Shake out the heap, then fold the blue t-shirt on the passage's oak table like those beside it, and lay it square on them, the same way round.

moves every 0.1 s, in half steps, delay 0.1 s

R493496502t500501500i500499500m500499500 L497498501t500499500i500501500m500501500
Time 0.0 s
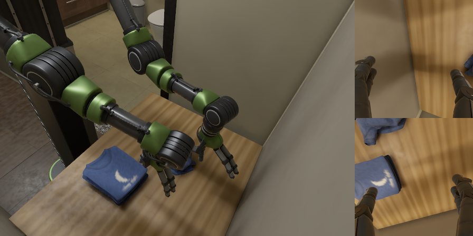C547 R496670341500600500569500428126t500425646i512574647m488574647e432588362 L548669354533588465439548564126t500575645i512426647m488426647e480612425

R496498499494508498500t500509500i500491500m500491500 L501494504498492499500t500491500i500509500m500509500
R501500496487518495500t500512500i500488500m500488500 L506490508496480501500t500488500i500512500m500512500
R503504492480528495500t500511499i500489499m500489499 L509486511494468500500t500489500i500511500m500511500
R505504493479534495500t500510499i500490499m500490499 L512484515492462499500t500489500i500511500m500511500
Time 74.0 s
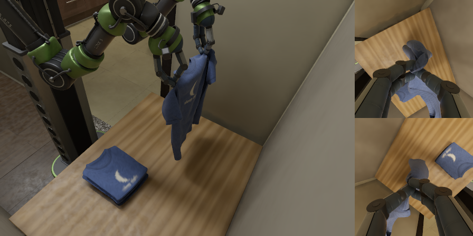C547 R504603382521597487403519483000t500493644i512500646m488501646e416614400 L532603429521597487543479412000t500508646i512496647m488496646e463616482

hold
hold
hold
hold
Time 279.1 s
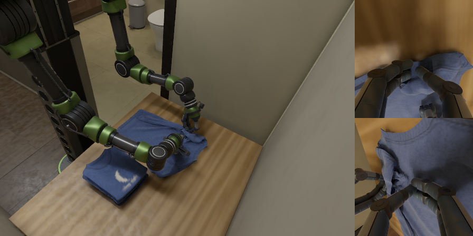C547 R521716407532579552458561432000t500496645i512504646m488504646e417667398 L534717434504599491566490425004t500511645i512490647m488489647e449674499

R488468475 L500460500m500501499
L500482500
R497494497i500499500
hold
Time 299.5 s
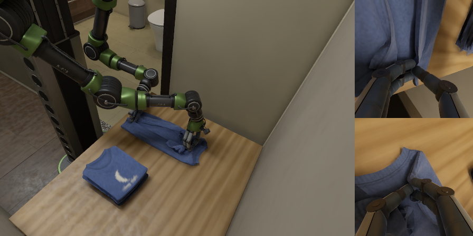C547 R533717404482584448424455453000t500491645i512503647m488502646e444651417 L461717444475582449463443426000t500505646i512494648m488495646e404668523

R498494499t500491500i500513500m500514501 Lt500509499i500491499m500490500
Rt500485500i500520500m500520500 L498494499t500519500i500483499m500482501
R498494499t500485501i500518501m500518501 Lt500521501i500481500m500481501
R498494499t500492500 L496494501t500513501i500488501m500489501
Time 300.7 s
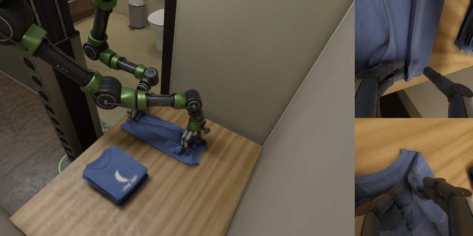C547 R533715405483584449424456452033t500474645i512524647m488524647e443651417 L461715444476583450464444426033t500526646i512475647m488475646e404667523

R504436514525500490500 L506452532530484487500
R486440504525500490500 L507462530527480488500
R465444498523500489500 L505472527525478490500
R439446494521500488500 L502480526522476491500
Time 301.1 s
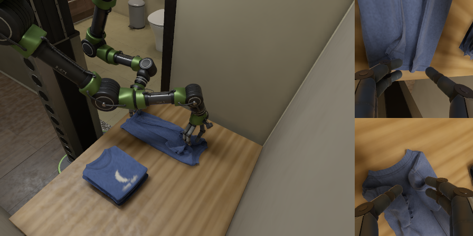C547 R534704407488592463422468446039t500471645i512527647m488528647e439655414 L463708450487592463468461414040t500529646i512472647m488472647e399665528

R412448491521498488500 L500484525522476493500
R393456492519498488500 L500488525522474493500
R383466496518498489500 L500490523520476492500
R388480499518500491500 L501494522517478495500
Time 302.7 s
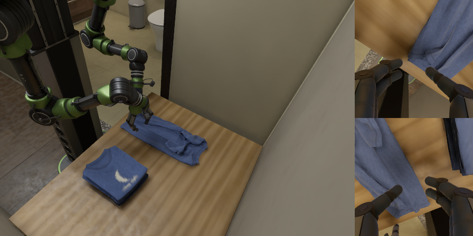C547 R471695418504600497419501441039t500471645i512527647m488528647e375675412 L466705463501600493508493401040t500529646i512472647m488472647e398660539

R415522543503508503500 L498502506506486502500
R419532544502508505500 L498504506506486502500
R425538544503508503500 L499504504506486502500
R431544546503508503500 L499504502506484502500
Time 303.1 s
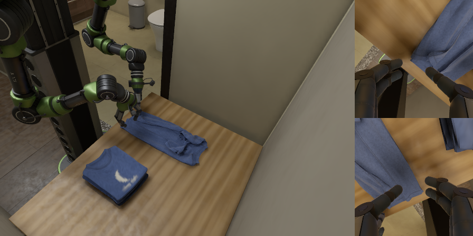C547 R458699426502600499417501444039t500471645i512527647m488528647e360673410 L466705465501600497516497401040t500529646i512472647m488472647e399660541

R438544544503508503500 L499504502506484500500
R457532532
R477518517
hold
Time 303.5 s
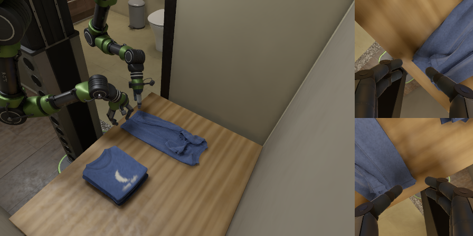C547 R449705432500600500415500447039t500471645i512527647m488528647e352671406 L466706465500600500524500403040t500529646i512472647m488472647e401660543

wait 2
L500500500
hold
R500500500
L502500501
R502500501
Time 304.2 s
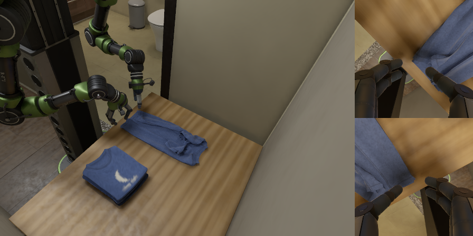C547 R448706433500600500415500448039t500471645i512527647m488528647e351670405 L466706465501600500524500403040t500529646i512472647m488472647e402660543

hold
hold
hold
R499518504501502498500t500502499i500498499m500497499 L492516497499492502500t500497500i500502500m500502500
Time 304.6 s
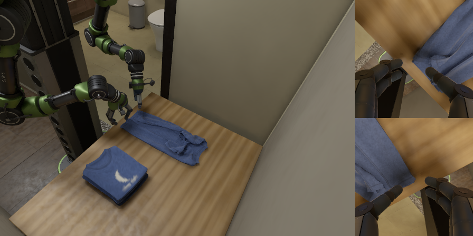C547 R448706433500600500415500448039t500471645i512527647m488528647e351670405 L466706465501600500524500403040t500529646i512472647m488472647e401660543

R499534508t500507499i500494499m500494499 L487530494497484501500t500492498i500506499m500506499
R499546510501504496500t500502500i500498500m500497500 L486542493496476501500t500497499i500503499m500502499
R501546509503506497500t500506499i500495499m500495499 L487544494494476498500t500501500i500501500m500500501
R500544506t500498501i500502501m500502501 L492544497496482499500t500503501i500498501m500498501
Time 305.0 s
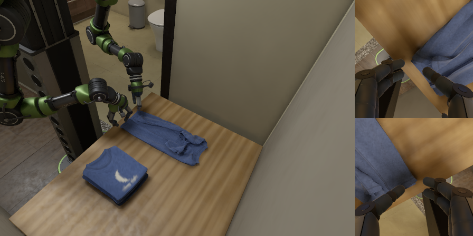C547 R448712434501600501414502449030t500476645i512524646m488523646e350670404 L464712464500600498535498406032t500525645i512476646m488475646e403659548

R499542502501502498500t500497501 L496540499
R499538502 L498538499i500499500
R498534499i500501500m500501500 L498534499
R500522500 L498524499
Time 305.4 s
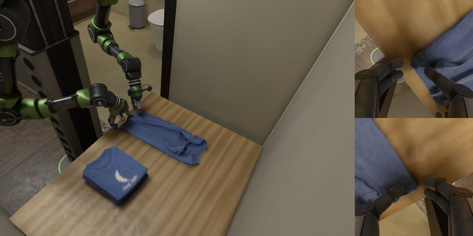C547 R448718434502600501413502450035t500473646i512525647m488525647e349669404 L464718464500600498538498408035t500527645i512474647m488474647e404658549

hold
R500504500 L500504500
hold
hold
hold
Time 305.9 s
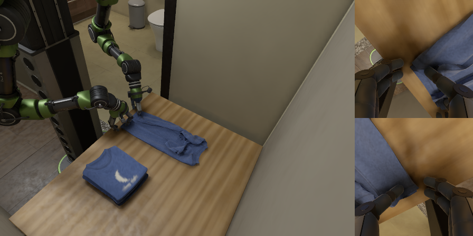C547 R448720434502600501413503450035t500473646i512525647m488525647e348669404 L464720464501600497538497408035t500527645i512474646m488474647e404658549

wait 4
R500502500 L500502500
R500506500
hold
R500506500 L500502500
R500506500
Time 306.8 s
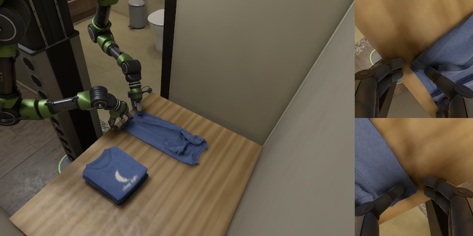C547 R448721434502600501413503450035t500473646i512525647m488525647e348669404 L464720464501600497538497408035t500527645i512474646m488474647e404658549

R500508500 L500502500
L500502500
R498504499t500499500 L500502500
R498504499 L500502500
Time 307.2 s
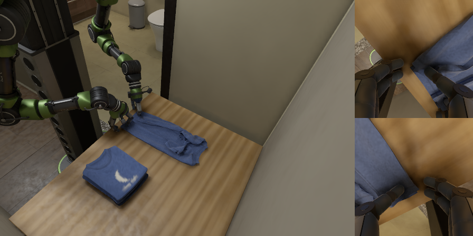C547 R448721435503600501413503450034t500474645i512525647m488525647e348669404 L464721464501600497538497408035t500527645i512474646m488474647e404658549

L500502500
Rt500498501
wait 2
Rt500504501i500495500m500494500 Lt500495500i500505500m500506500
R500504500t500504500
R501506503t500505500i500495500m500494500 L499502497t500495500i500505500m500506500
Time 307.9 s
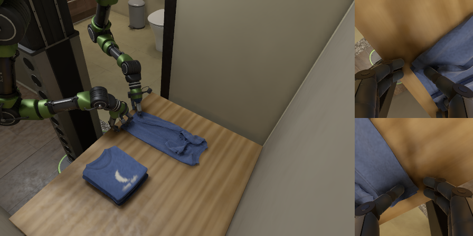C547 R448721435503600502413503450031t500475646i512523647m488523647e348669403 L464721464501600497538497408031t500525645i512476647m488477647e404658549

Rt500506500i500495500m500494500 Lt500495500i500505500m500506500
R499504502i500495500m500494500 Lt500495500i500505500m500506500
R499504502t500505500i500495500m500494500 L499500497t500495500i500505500m500506500
R499504502t500500499i500495500m500494500 Lt500495500i500505500m500506500
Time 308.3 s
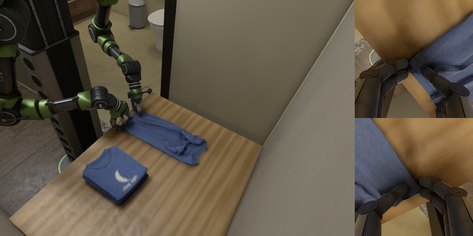C547 R449721435503600502413503450020t500479646i512517647m488516647e349669403 L464721463501600497538497408020t500520646i512482647m488484647e405658549

R499506502t500499500i500495500m500494500 L498502499t500495500i500505500m500506500
R499504504i500494500m500494500 L498504499t500495500i500505500m500506500
R501504504i500494500m500494500 L496504499t500494500i500505500m500506500
Ri500494500m500494500 L496502499t500494500i500505500m500506500
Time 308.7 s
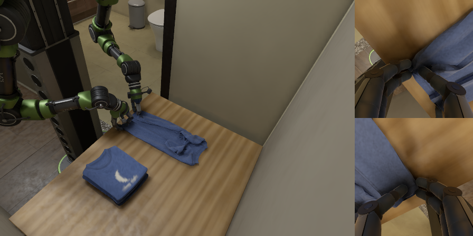C547 R449721435503600502413503450013t500480645i512511647m488509647e349669403 L464721463501600497538497408009t500515646i512488647m488490647e405658550

R501504504i500494500m500494500 L498502499t500494500i500505500m500506500
R501504504i500494499m500494499 Lt500494500i500505500m500506500
Ri500494499 L500504500t500494500i500505500m500505500
Rt500501500i500498499 Lt500499499i500506499m500504499
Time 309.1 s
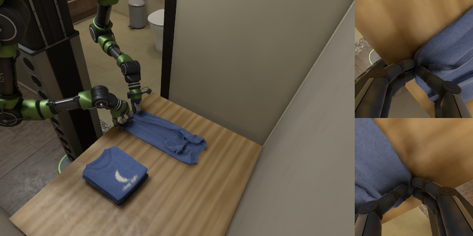C547 R449721436503600501413503450005t500481645i512504646m488502647e350670403 L463721463501600497538497408000t500510647i512493647m488497648e406658550

Rt500509497i500494497m500492496 Li500507499
Rt500516494i500489494m500487493 Lt500493497i500504498m500505498
Rt500517493i500488494m500486493 Lt500486494i500508495m500510495
Lt500479491i500513493m500514493
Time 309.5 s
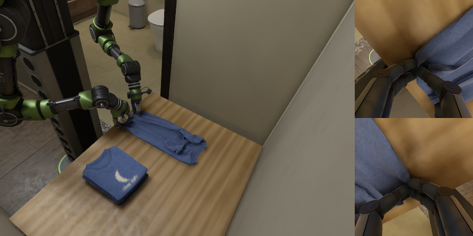C547 R450721436503600501413503450000t500485644i512499644m488499646e350670403 L463721463501600497538497408000t500509646i512495647m488500647e406658550

Lt500479489i500515492m500515492
hold
Lt500481490
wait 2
R501478498500502500500 L503478499501498498500
R503454497498504499500 L505454498
R510434495496506499500 L510434495501498496500
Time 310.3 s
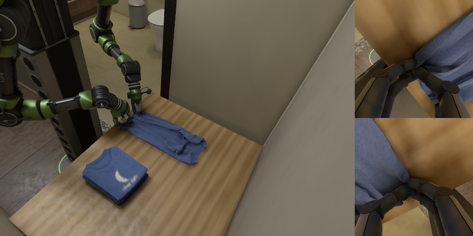C547 R449720436502600501413503451000t500485644i512499644m488499646e350670403 L464720463501600498539497408000t500506645i512495647m488502646e406658550

R515426493494506498500 L515428493501500496500
R518426489494506498500t500515494 L519426488499500496500
R522424486496506499500 L524426485499500496500
R527424482 L529426483
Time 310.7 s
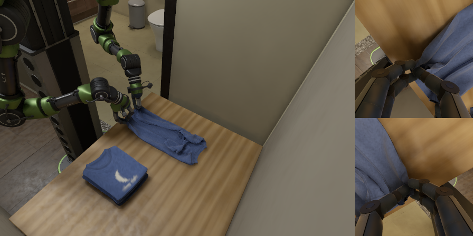C547 R452708435504600499412503453000t500485644i512499644m488499646e354671404 L466708461503600497539496408000t500506645i512495647m488502646e407660548

R534424480i500490495m500487493 L534424480
R545424475498502499500 L544424477
R552426471 L552424471
R559428465 L560428468
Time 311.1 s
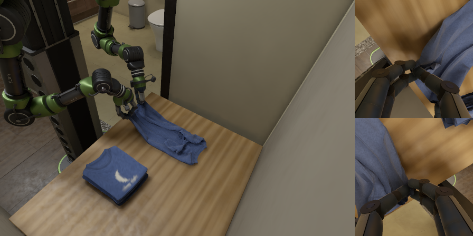C547 R457697432504600498411503455000t500485644i512499644m488499646e360673407 L471697458504600497539496408000t500506645i512495647m488502646e410664541

R561434464 L561434464
R561444464501500503500 L561444464502500501500
R561454464 L560452466504500501500
R561460464501500504500 L561460464503500503500
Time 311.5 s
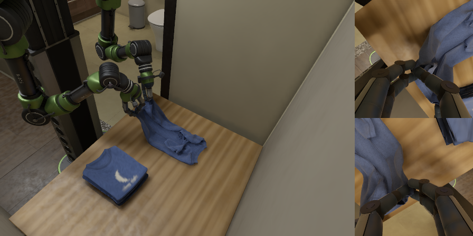C547 R467686426504600498411503455000t500485644i512499644m488499646e375675411 L481686453504600498539496408000t500506645i512495647m488502646e419671526

R564462463 L564462463503500503500
R566466462501500503500 L566466462503500503500
R569470460503500503500 L568470462503500503500
R567476460 L569476460
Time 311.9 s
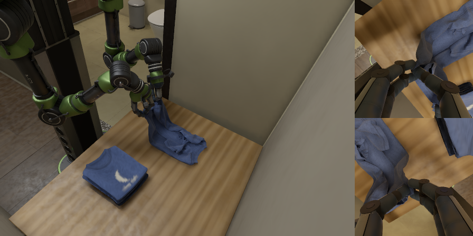C547 R479680419501600499411501455000t500485644i512499644m488499646e394674412 L493680446502600500539499408000t500506645i512495647m488502646e436675508

R567482460503500503500 L567482460501500503500
R567490460502502505500 L566490462502500505500
R567498460502506505500 L566498462502500505500
R567506460502508505500 L568506462504500508500
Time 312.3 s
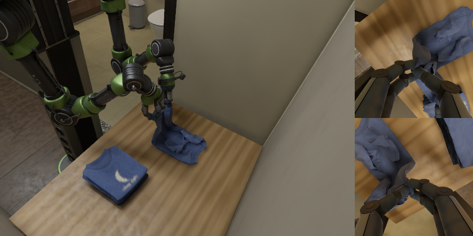C547 R490677413499600501410499456000t500485644i512499644m488499646e407671410 L504677439499600501539501408000t500506645i512495647m488502646e447674498

R568512462504510506500 L568512462504500506500
R566516462504510508500 L568514462504500506500
R566518462504510508500 L566518462504500506500
R564520463502508505500 L564520463504500508500
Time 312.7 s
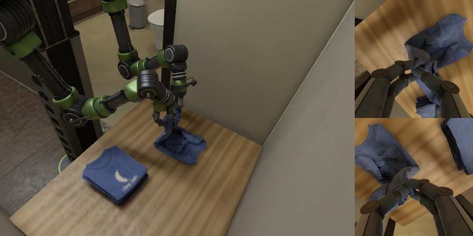C547 R501679406494600503408496460000t500485644i512499644m488499646e417668407 L516679433495600504539505408000t500506645i512495647m488502646e457672491

R560522466502508505500 L560522466504500508500
R556526466502508505500 L557526469504500506500
R553530468504510508500 L555528470504500506500
R550534471504510508500 L550534471504500506500
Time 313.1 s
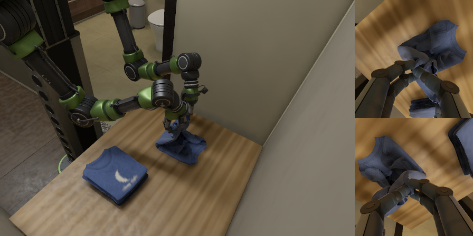C547 R511683401491599505407493464000t500485644i512499644m488499646e423665405 L525683428491599506539509408000t500506645i512495647m488502646e464669486

R548538472504510508500 L548538470502500505500
R545544473502510507500 L547544474502500505500
R543548473502510507500 L545550475504500506500
R541554474502508505500 L542552476504500508500
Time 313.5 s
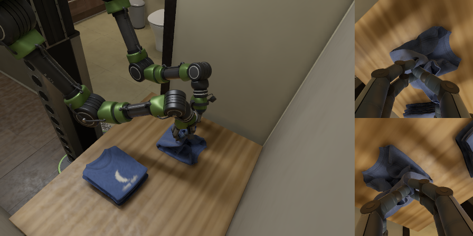C547 R520690396486599508405489470000t500485644i512499644m488499646e431660402 L534690423487599509538513408000t500506645i512495647m488502646e471665481

R538554477502508505500 L537552479
R524538485 L524538485501498504500
R511520493
R503506499500502500500 L503506499500500500500
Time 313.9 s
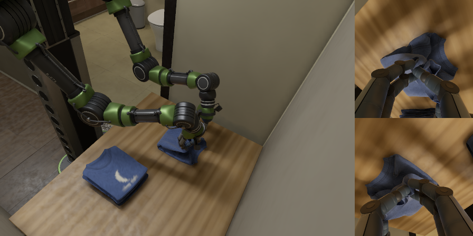C547 R526698393483598510405486473000t500485644i512499644m488499646e435657400 L540698420483598510538516409000t500506645i512495647m488502646e475663479

R498500499
hold
hold
hold
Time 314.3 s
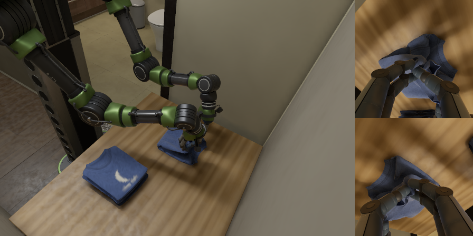C547 R526699392483598510404486474000t500485644i512499644m488499646e435657400 L540698420483598511538516409000t500506645i512495647m488502646e475663479

hold
R497498501 L496498499
L496496499
hold
hold
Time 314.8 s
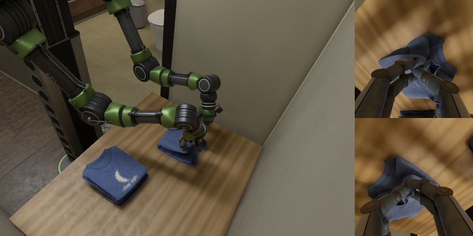C547 R526699392483598510404486474000t500485644i512499644m488499646e435657400 L540698419483598510538516409000t500506645i512495647m488502646e475663479

hold
R513516494503502503500 L513516492503500503500
R525532488504504508500 L524534485504500508500
R534544482505504510500 L534546480507500511500
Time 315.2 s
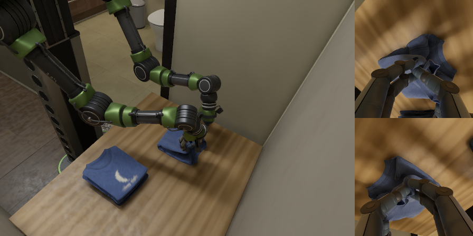C547 R527701392481597512405484475000t500485644i512499644m488499646e437655399 L542700418481598512537518409000t500506645i512495647m488502646e477661478

R534546482507504511500 L532550481507500511500
R526542486505504510500 L526544486505500510500
R517536489504504508500 L517538489504500508500
R511530493502504507500 L511532491504500506500
